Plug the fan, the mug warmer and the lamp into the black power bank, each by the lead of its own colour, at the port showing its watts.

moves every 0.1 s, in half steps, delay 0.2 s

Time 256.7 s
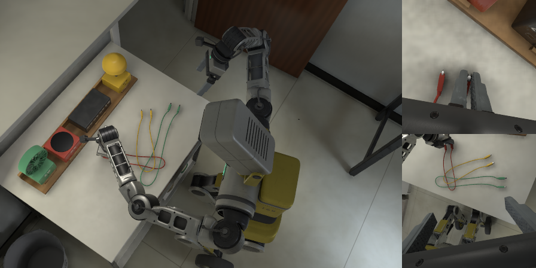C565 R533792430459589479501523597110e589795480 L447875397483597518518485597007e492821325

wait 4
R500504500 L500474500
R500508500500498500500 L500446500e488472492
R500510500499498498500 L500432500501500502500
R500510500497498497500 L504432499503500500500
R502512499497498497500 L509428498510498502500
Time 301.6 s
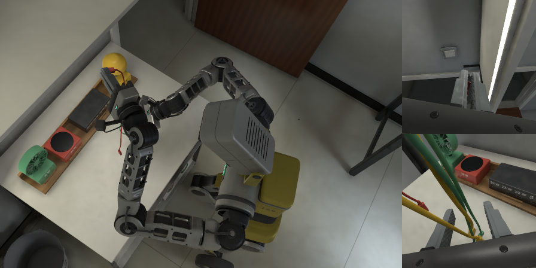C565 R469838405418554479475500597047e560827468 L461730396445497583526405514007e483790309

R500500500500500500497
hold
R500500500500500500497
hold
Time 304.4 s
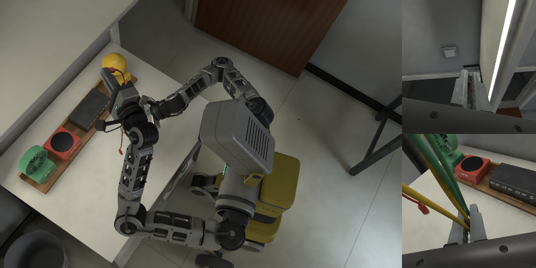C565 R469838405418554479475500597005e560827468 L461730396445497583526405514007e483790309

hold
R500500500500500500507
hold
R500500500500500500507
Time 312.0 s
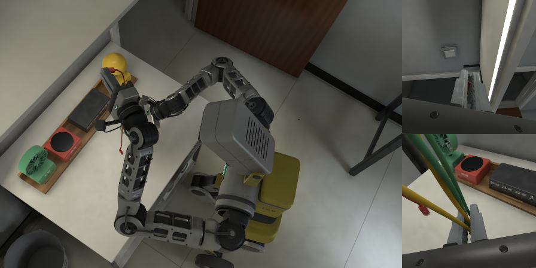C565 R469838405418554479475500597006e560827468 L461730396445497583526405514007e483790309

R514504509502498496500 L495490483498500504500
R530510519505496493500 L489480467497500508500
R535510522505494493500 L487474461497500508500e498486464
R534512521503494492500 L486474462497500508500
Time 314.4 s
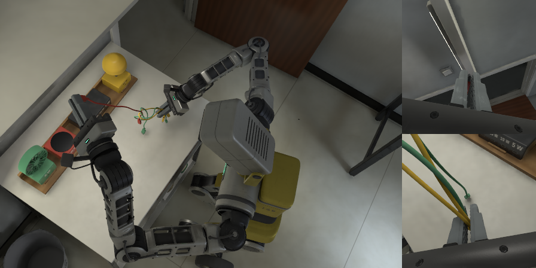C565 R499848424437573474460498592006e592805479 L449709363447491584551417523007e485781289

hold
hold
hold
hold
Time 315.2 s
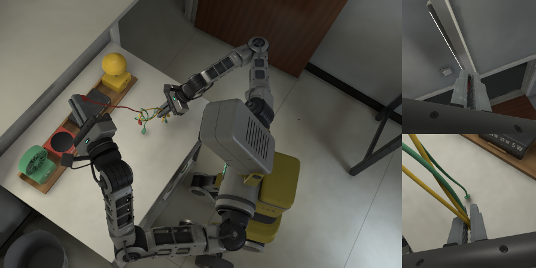C565 R498848424437573474460498592006e592806479 L449710363447491584551417523007e485781289

hold
hold
hold
hold
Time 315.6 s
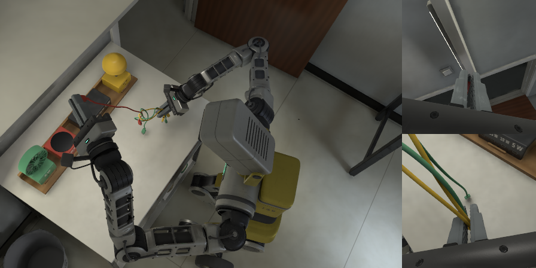C565 R498848424437573474460498592006e592806479 L449710363447491584551417523007e485781289

hold
hold
hold
hold
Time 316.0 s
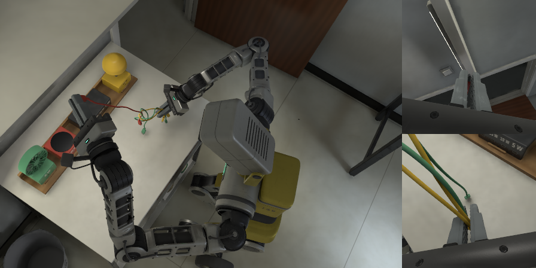C565 R498848424437573474460498592006e592806479 L449710363447491584551417523007e485781289

hold
hold
hold
hold
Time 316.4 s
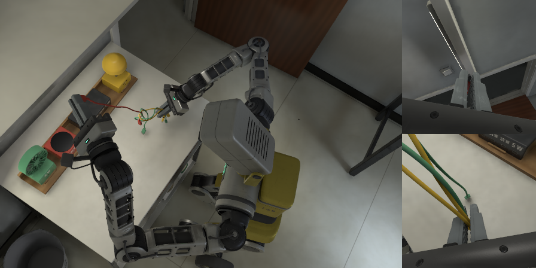C565 R498848424437573474460498592006e592806479 L449710363447491584551417523007e485781289

hold
hold
hold
hold
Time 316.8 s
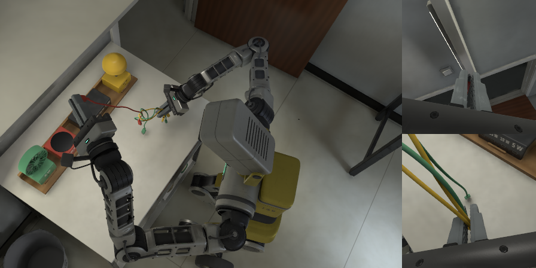C565 R498848424437573474460498592006e592806479 L449710363447491584551417523007e485781289

hold
hold
hold
hold
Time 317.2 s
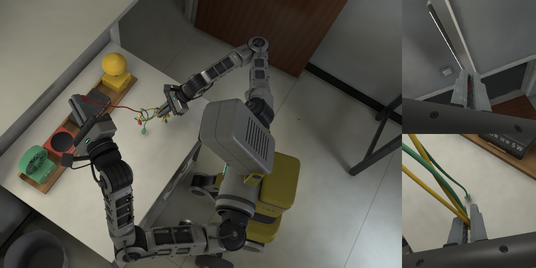C565 R498848424437573474460498592006e592806479 L449710363447491584551417523007e485781289

hold
hold
hold
hold
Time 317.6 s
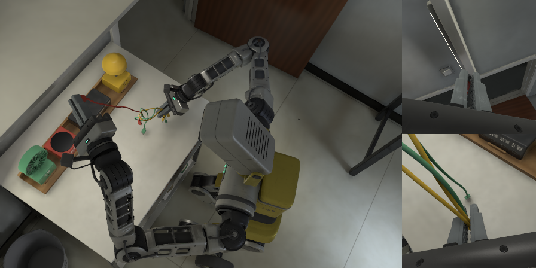C565 R498848424437573474460498592006e592806479 L449710363447491584551417523007e485781289

hold
hold
hold
hold
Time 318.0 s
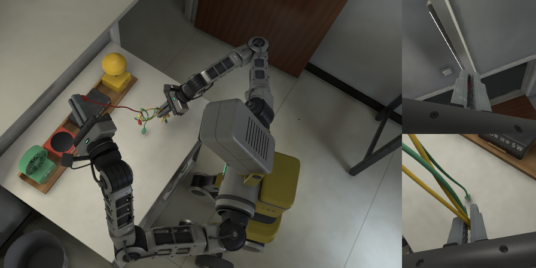C565 R498848424437573474460498592006e592806479 L449710363447491584551417523007e485781289

hold
hold
hold
hold
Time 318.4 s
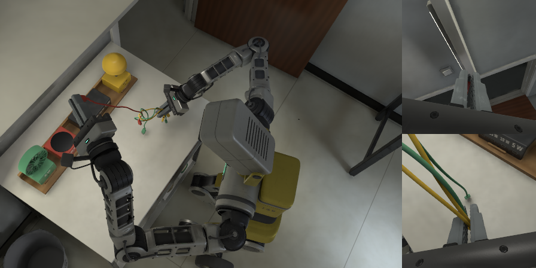C565 R498848424437573474460498592006e592806479 L449710363447491584551417523007e485781289

hold
hold
hold
hold
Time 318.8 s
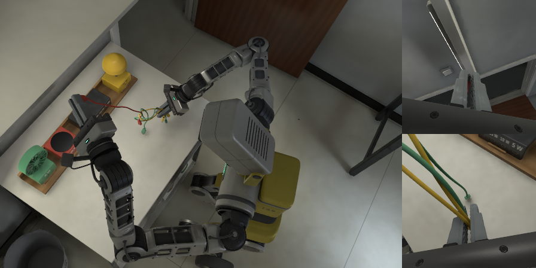C565 R498848424437573474460498592006e592806479 L449710363447491584551417523007e485781289

hold
hold
hold
hold
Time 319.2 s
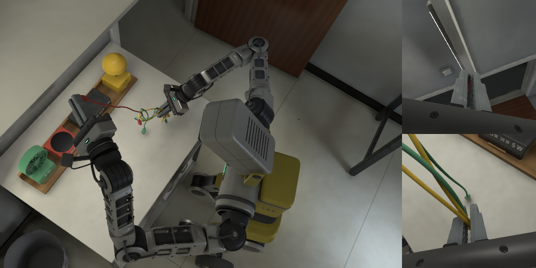C565 R498848424437573474460498592006e592806479 L449710363447491584551417523007e485781289

hold
hold
hold
hold
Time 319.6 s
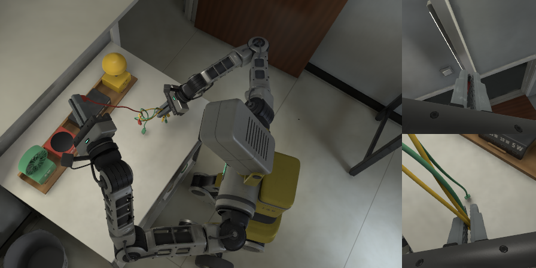C565 R498848424437573474460498592006e592806479 L449710363447491584551417523007e485781289

hold
hold
hold
hold
hold
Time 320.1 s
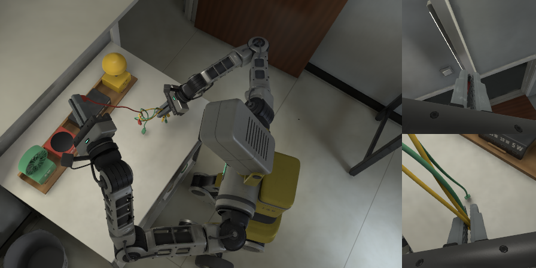C565 R498848424437573474460498592006e592806479 L449710363447491584551417523007e485781289

hold
hold
hold
hold
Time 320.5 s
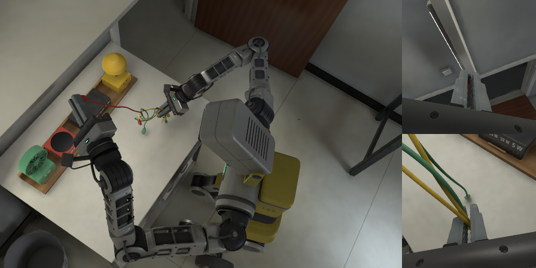C565 R498848424437573474460498592006e592806479 L449710363447491584551417523007e485781289

hold
hold
hold
hold
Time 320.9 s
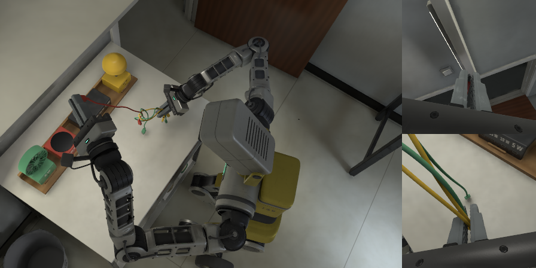C565 R498848424437573474460498592006e592806479 L449710363447491584551417523007e485781289

hold
hold
hold
hold
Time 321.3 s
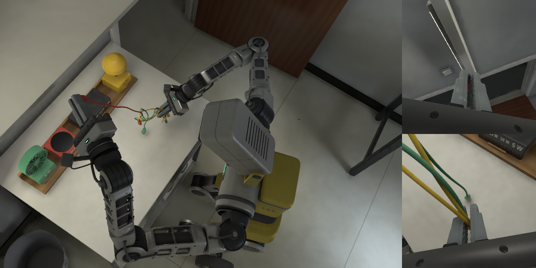C565 R498848424437573474460498592006e592806479 L449710363447491584551417523007e485781289

hold
hold
hold
hold
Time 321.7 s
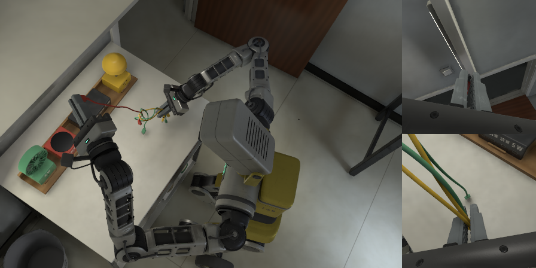C565 R498848424437573474460498592006e592806479 L449710363447491584551417523007e485781289

hold
hold
hold
hold
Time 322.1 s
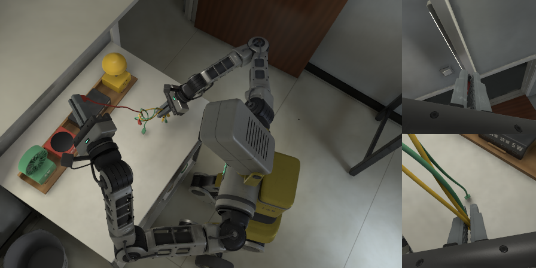C565 R498848424437573474460498592006e592806479 L449710363447491584551417523007e485781289

hold
hold
hold
hold
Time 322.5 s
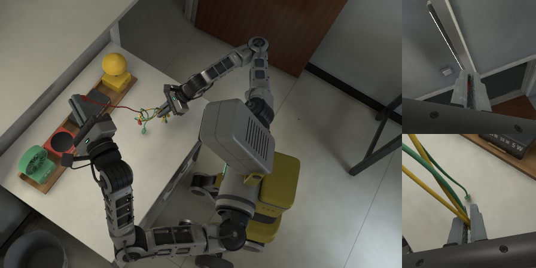C565 R498848424437573474460498592006e592806479 L449710363447491584551417523007e485781289

hold
hold
hold
hold
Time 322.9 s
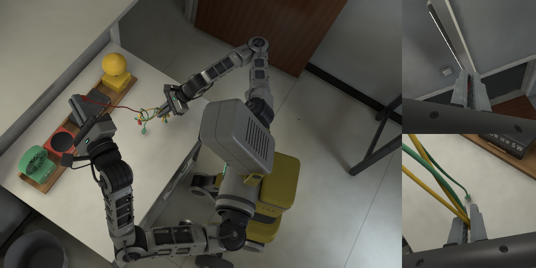C565 R498848424437573474460498592006e592806479 L449710363447491584551417523007e485781289

hold
hold
hold
hold
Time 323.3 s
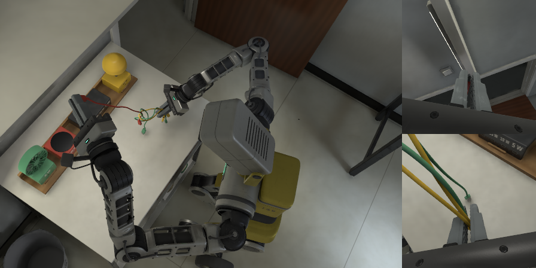C565 R498848424437573474460498592006e592806479 L449710363447491584551417523007e485781289

hold
hold
hold
L511506519
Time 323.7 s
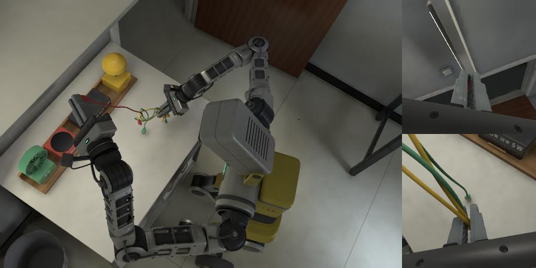C565 R498848424437573474460498592006e592806479 L449710363447491584551417523007e485781289

L524512540
L531514550
L531512547
L531512547
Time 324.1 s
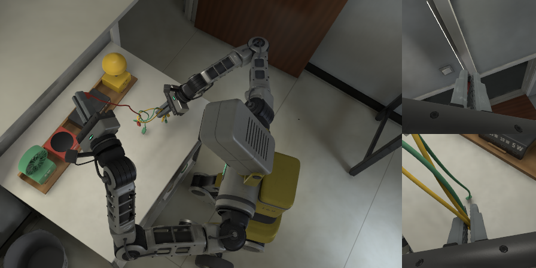C565 R498848424437573474460498592006e592806479 L452711368447491584551417524007e484781292

L531512547
L531514547e500498521
L531514547e502494520
L531512547
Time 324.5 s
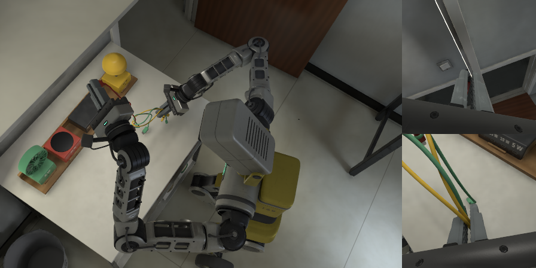C565 R498848424437573474460498592006e592806479 L458714378447491584551417523007e484781296

L531512547
L531514547
L531514547
L528512544
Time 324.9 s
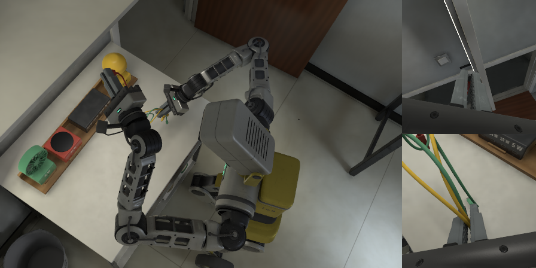C565 R498848424437573474460498592006e592806479 L466717389447491584551417523007e484780303

L524510540
L515506524
hold
hold
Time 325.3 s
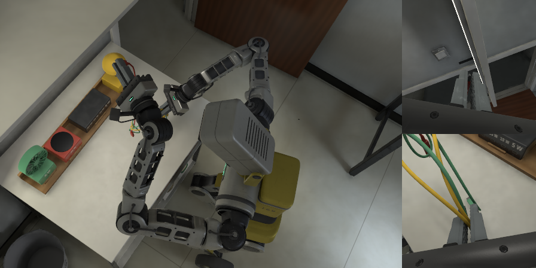C565 R498848424437573474460498592006e592806479 L471719398447491584551417523007e485780309

hold
hold
hold
hold
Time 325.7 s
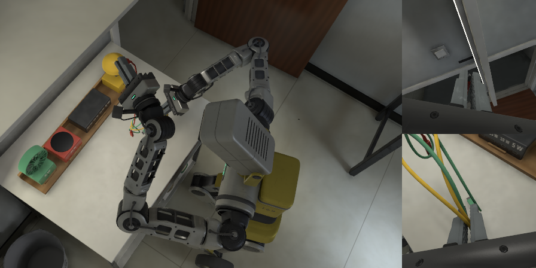C565 R498848424437573474460498592006e592806479 L472719399447491584551417523007e485780309

hold
hold
hold
hold
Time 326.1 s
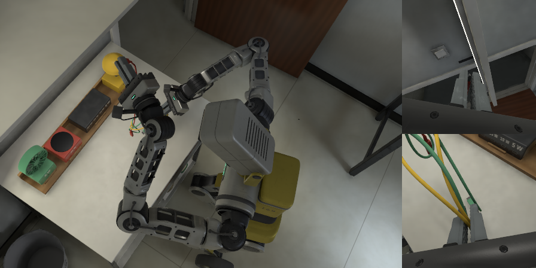C565 R498848424437573474460498592006e592806479 L472719399447491584551417523007e485780309

hold
hold
hold
hold
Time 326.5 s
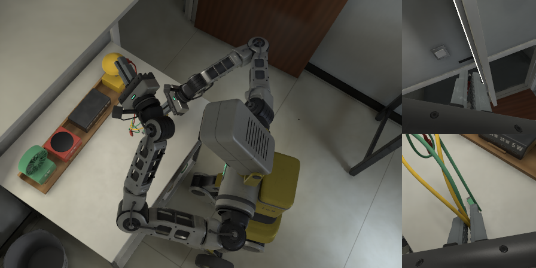C565 R498848424437573474460498592006e592806479 L472719399447491584551417523007e485780309

hold
hold
hold
hold
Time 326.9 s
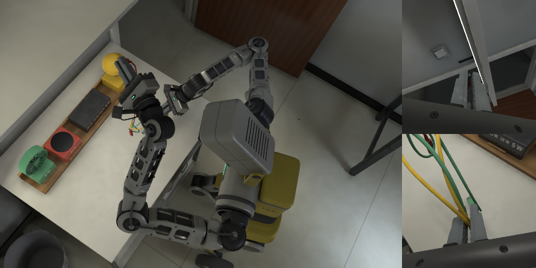C565 R498848424437573474460498592006e592806479 L472719399447491584551417523007e485780309

hold
hold
hold
hold
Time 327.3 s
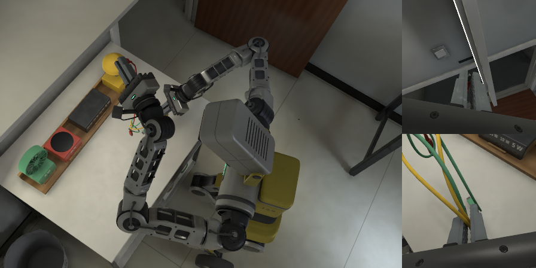C565 R498848424437573474460498592006e592806479 L472719399447491584551417523007e485780309

hold
hold
hold
hold
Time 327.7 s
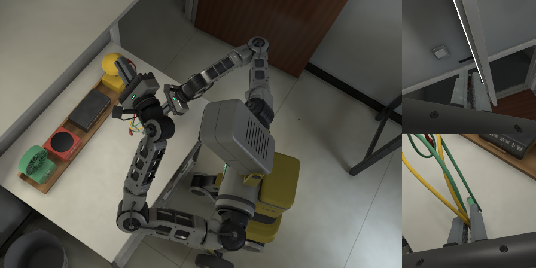C565 R498848424437573474460498592006e592806479 L472719399447491584551417523007e485780309

hold
hold
hold
hold
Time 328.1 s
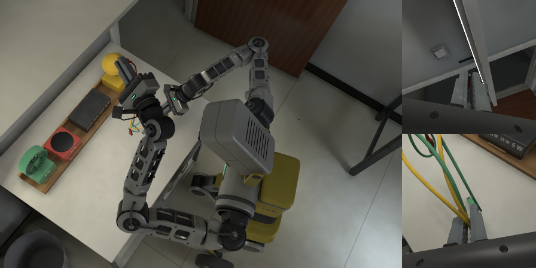C565 R498848424437573474460498592006e592806479 L472719399447491584551417523007e485780309

hold
hold
hold
hold
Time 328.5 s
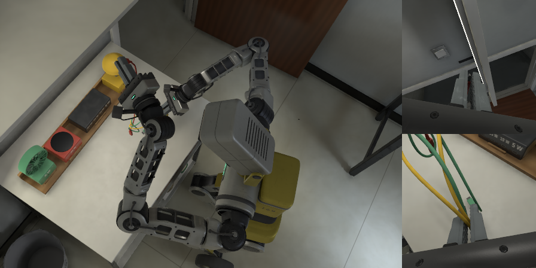C565 R498848424437573474460498592006e592806479 L472719399447491584551417523007e485780309

hold
hold
hold
L503526495
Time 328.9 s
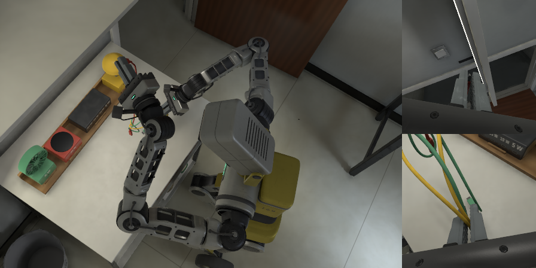C565 R498848424437573474460498592006e592806479 L472719399447491584551417523007e485780309

L507550486
L507560481
L508560482
L508558485e495538473
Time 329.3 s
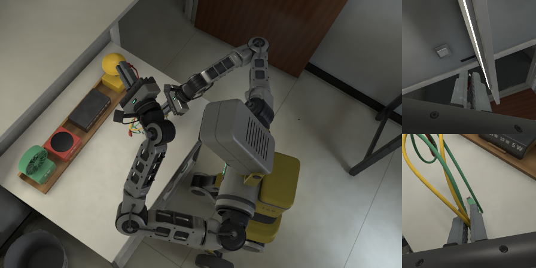C565 R498848424437573474460498592006e592806479 L473726397447491584551417523007e483787306

L507550486
L505528490
L502510496
hold
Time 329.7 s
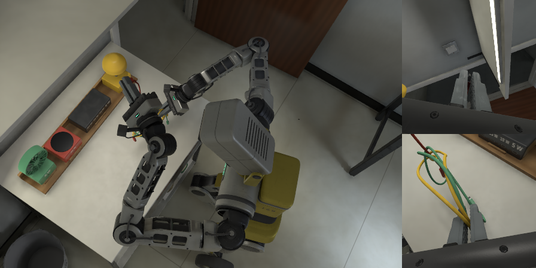C565 R498848424437573474460498592006e592806479 L475738393447491584551417523007e483795301

hold
hold
hold
hold
